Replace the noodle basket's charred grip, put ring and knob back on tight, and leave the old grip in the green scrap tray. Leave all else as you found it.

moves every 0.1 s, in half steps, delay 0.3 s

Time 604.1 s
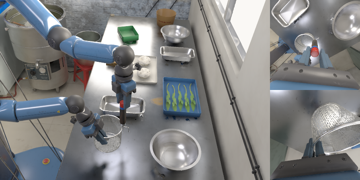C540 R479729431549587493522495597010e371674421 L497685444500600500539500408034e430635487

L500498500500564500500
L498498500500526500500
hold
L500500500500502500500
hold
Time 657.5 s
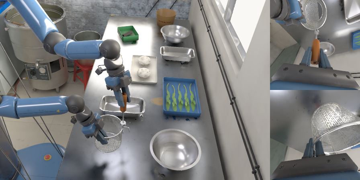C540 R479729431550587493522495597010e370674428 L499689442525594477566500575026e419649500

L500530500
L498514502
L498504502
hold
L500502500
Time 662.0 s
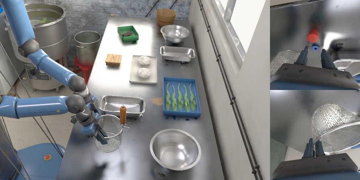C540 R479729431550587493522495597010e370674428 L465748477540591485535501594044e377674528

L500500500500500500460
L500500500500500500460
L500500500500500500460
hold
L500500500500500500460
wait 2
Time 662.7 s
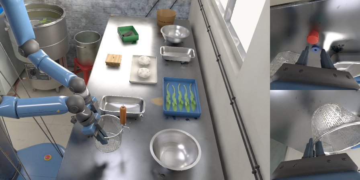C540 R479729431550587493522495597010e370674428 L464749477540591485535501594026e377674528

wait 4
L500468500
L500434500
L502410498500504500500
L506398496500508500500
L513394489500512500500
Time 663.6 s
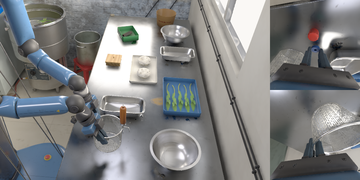C540 R479729431550587493522495597010e370674428 L464739477540590484535501594025e375674529

L521396481500514500500
L528400470500516500500
L538402462500516500500
L544408457500516500500
L545412455500516500500
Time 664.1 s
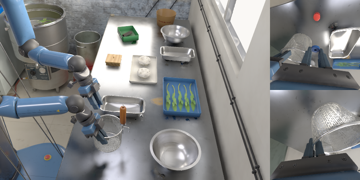C540 R479729431550587493522495597010e370674428 L470710472538590479547501588025e379673527

L549414451500518500500
L551418449500518500500
L555428445500516500500
L559438440500514500500
L557454445500512500500
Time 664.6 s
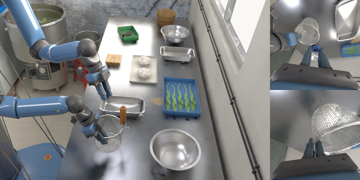C540 R479729431550587493522495597010e370674428 L481688460534590474559500581025e399666514

L551468451
L542480459500504498500
L532488470
L519494481
L508498492
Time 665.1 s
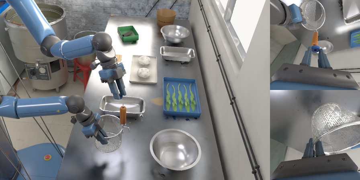C540 R479729431550587493522495597010e370674428 L496677446532591472567500575025e415654503

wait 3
L500500500
hold
hold
L500510500
L498524500
L498532500
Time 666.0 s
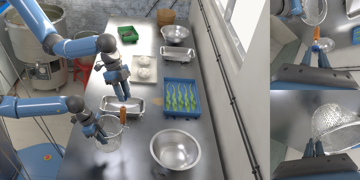C540 R479729431550587493522495597010e370674428 L499676443532590471567500575025e417651501

L498532498
L498528498
L500522500
L500520502
L500518502
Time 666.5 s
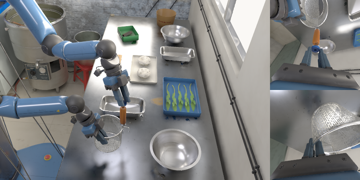C540 R479729431550587493522495597010e370674428 L498684443532590471567500575025e416653502

L500510500
hold
hold
L500502500500500500519
hold
hold
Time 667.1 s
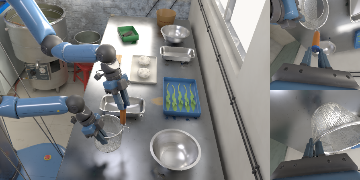C540 R479729431550587493522495597010e370674428 L498687443532590471567500575025e415654503

hold
hold
L500498500
L489494511
L468490528
L449496545
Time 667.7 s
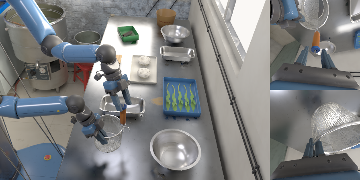C540 R479729431550587493522495597010e370674428 L498688443532590471567500575044e415654503

L433506556
L433518554500492504500
L444528543501478510500
L456534533501468514500
L460536528501466514500
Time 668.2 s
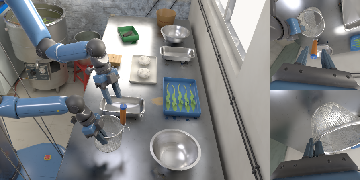C540 R479729431550587493522496597010e370674428 L482689456532591473563501578044e403664511

L458536531503466514500
L458534533503466512500
L458534531501468512500
L458534531501468514500
L458536529501466514500
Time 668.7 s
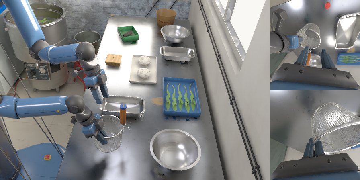C540 R479729431550587493522495597010e370674428 L471699464527595483534506594044e393669517

L460538528503466514500
L461540526503468512500
L463542524501468512500
L465546524501466514500
L469548522501466514500
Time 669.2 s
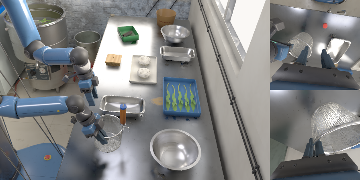C540 R479729431550587493522495597010e370674428 L460708471520598492505508600044e386672521

L471550520501468512500
L475552515501468512500
L481554511503468512500
L484554509503468512500
L490548505501472510500
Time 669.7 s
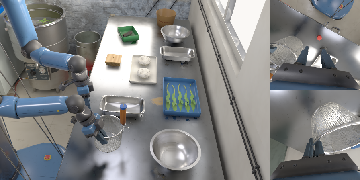C540 R479729431550587493522495597010e370674428 L452722477510599497472506596044e381673525

L494540504499478510500
L496534502500484506500
L498528500500490504500
L500520500
L500510500
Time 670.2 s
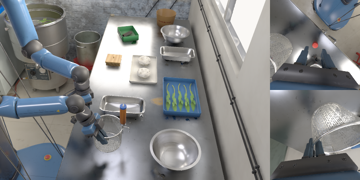C540 R479729431550587493522495597010e370674428 L449735479501600500450501586044e383672524

hold
hold
hold
hold
L502520500
L502538502
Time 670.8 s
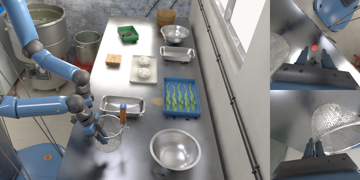C540 R479729431550587493522495597010e370674428 L449738479500600499448500586044e383672524

L502542502502498500500
L502538500
L502530500
L502520500
L500510500
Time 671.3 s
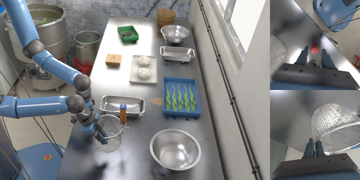C540 R479729431550587493522495597010e370674428 L449746479500600500448500585044e385672523

hold
hold
L500500500500500500460
L500500500500500500460
L502498500500500500460
L502498500500500500460
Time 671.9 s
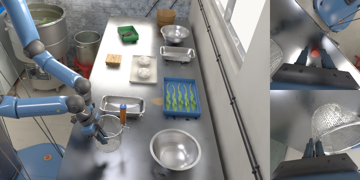C540 R479729431550587493522495597010e370674428 L449749479500600500448500585044e385672522

L500500500500500500473
hold
hold
hold
hold
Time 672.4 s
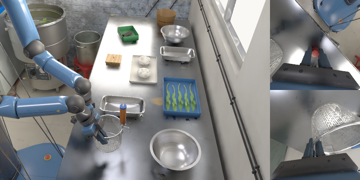C540 R479729431550587493522495597010e370674428 L450749479500600500448500585025e385672522

hold
L500470500
L502436500500500498500
L504412498496502494500
L506400496494502492500
L517394489489504485500
L529396480485506477500
L540400472485506475500
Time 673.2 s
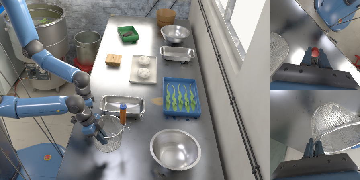C540 R479729431550587493522495597010e370674428 L450734478503600498448504586025e382673525

L548404465487506477500
L554408461491506482500
L558414459493506488500
L560416458498506492500
L558418459502504498500
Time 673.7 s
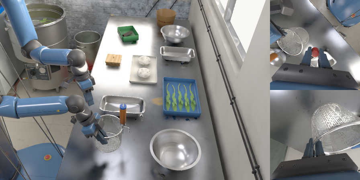C540 R479729431550587493522496597010e371674428 L460706471523596485456524586025e385672522

L558422457506504506500
L561430454509506512500
L567444452511506515500
L569456452515506519500
L562470456515504521500
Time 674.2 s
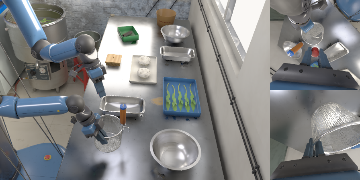C540 R479729431550587493522495597010e370674428 L476684459523596485460524589025e406661507

L554480461513502517500
L542488469509500514500
L533492476507500512500
L519498487
L508500496502500502500
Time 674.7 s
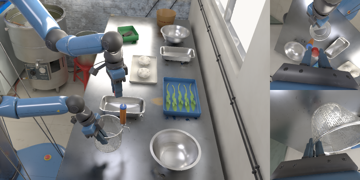C540 R479729431550587493522495598010e370674428 L493674447505600497461504592025e428635492

hold
L500498500
L500500500
hold
hold
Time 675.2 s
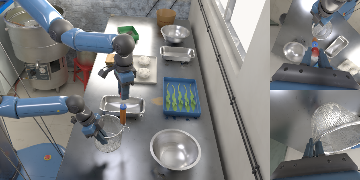C540 R479729431550587493522495597010e370674428 L497674445501600500461500592025e432628489

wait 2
L500514498
L500528496
L498534498
L500534498
L500530498
L500522500
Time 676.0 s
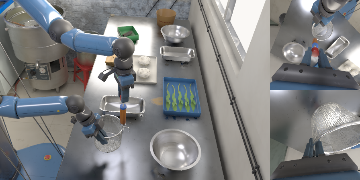C540 R479729431550587493522495597010e370674428 L497680444500600500461500592025e431629489

L500512500
hold
L500500500
hold
hold
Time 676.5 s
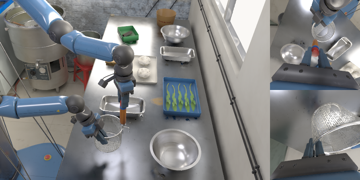C540 R479729431550587493522495597010e370674428 L497684444501600500461500592025e431630490

L500502500
L500504500
L500506500
L500504500500508500500
L500502500500544500500
L500502500500580500500
L500502502500598500500
L500502502500602500500
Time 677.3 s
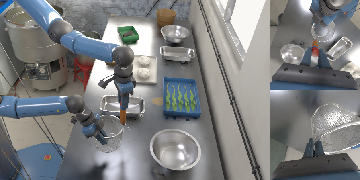C540 R479729431550587493522495597010e370674428 L497685444500600500475500597025e431630490

L500502502500602500500
L500502502500600500500
L500502502500600500500
L500502502500602500500
L500502502502602500500
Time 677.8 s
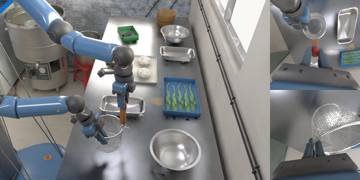C540 R479729431550587493522495597010e370674428 L497685444501600500565500576025e431630490

L500502500502600500500
L500502500502600500500
L500502502500602500500
L502502502500602500500
L502502500502600500500
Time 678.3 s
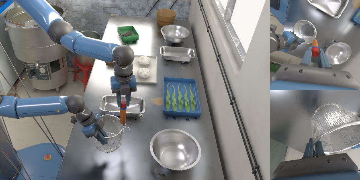C540 R479729431550587493522495597010e370674428 L497685444500600500600500500025e431630490

L500502500502600500500
L500502500500602500500
L502502500500602500500
L502502500500602500500
L500502500500600500500
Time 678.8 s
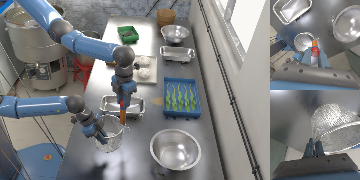C540 R479729431550587493522495597010e371674428 L497685444500600500556500417025e431629490

L500502500500592500510
L500502500500554500509
L500502500500508500500
L500502500500454500500
L500500500500412500500
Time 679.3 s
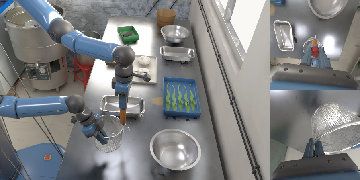C540 R479729431549587493522495597010e371674428 L497685444500600500469500405025e432629490

L500498500500396500500
L500498500500394500500
L500498500500394500500
L500500502500394500500
L500500500500394500500
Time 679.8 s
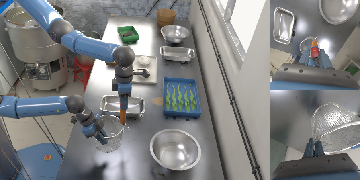C540 R479729431550587493522495597010e370674428 L497685444500600500532500405034e432629490

L500500500500396500500
L500498500500394500500
L500498500500394500500
L500500500500394500500
L500500500500394500500
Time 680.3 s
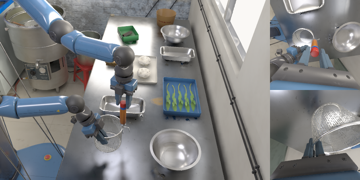C540 R479729431550587493522495597010e370674428 L497685444500600500597499478034e431630490

L500500500500394500500
L500498500500394500500
L500498500500394500500
L498500500498396500500
L498500500498396500500
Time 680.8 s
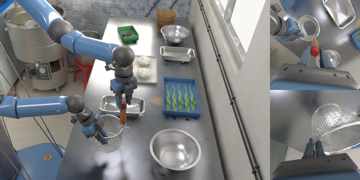C540 R479729431550587493522495597010e370674428 L497685444501600500570499572034e431629490

L500500502500394500500
L502498500500394500500
L500500500500394500500
L500500500500394500500
L500500500500394500500
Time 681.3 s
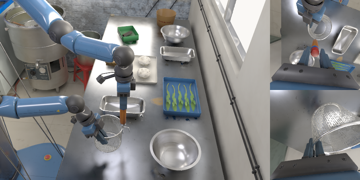C540 R479729431550587493522495597010e370674428 L497685444500600500467500594034e431629490

L500498500498394500500
L498500500498394500500
L500500500500394500500
L500498500500394500500
L500498500500394500500
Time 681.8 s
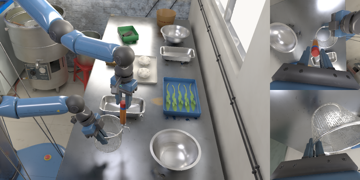C540 R479729431550587493522495597010e370674428 L497685444500600500405500531034e431630490

L500502500500400500466
L500500500500436500500
L500500500500474500500
hold
hold
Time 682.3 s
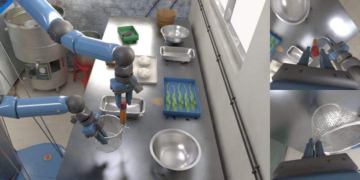C540 R479729431550587493522495597010e370674428 L497685444500600500420500440034e431629490

hold
hold
L500500500500544500500
L500500500500590500500
L500500500500606500500
L500500502500608500500
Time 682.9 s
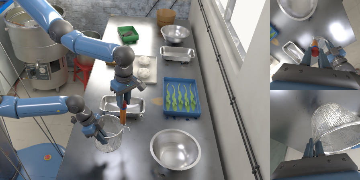C540 R479729431550587493522495597010e371674428 L497685444500600500411500455026e431629490

L500500502500606500500
L500500500500606500500
L500500500500608500500
L500500500500608500500
L500500500500606500500
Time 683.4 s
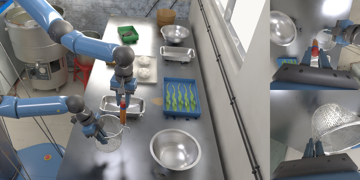C540 R479729431549587493522495597010e371674428 L497685444500600500410500544026e431629490

L500500500500606500500
L500500500500608500500
L500500500500608500500
L500500500500606500500
L500500500500606500500
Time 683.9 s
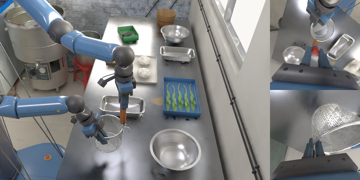C540 R479729431550587493522495597010e371674428 L497685444500600500503500600026e431629490

L500500500500608500500
L500500500500608500500
L500500500500606500500
L500500500500608500500
L500500500500608500500
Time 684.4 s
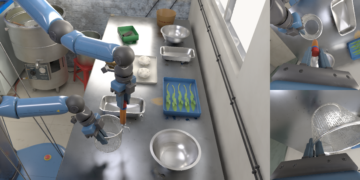C540 R479729431550587493522495597010e370674428 L497685444500600500587500550026e431629490

L500500500500606500500
L500500500500606500500
L500500500500608500500
L500500500500608500500
L500500500500608500500
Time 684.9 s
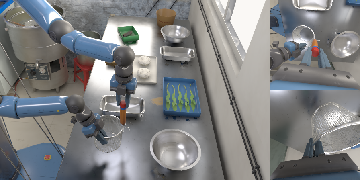C540 R479729431550587493522495597010e370674428 L497685444500600500587500452026e431629490

L500500500500606500500
L500500500500606500500
L500500500500608500500
L500500500500600500510
L500500500500558500508
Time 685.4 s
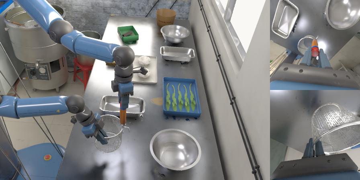C540 R479729431550587493522495597010e370674428 L497685444500600500514500401026e431629490

L500500500500506500500
L500500500500454500500
L500500500500414500500
L500500500500396500500
L500500500500394500500
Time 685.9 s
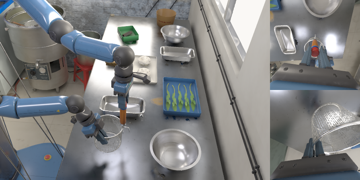C540 R479729431550587493522495597010e370674428 L497685444500600500483500401034e431629490

L500500502500394500500
L500500502500394500500
L500500500500394500500
L500498500500394500500
L500498500500394500500
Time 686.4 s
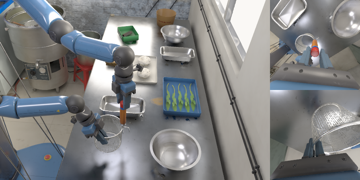C540 R479729431550587493522495597010e370674428 L497685444500600500574500433034e431630490

L500500500500394500500
L500500500500394500500
L500500500500394500500
L500500500500394500500
L500500500500394500500
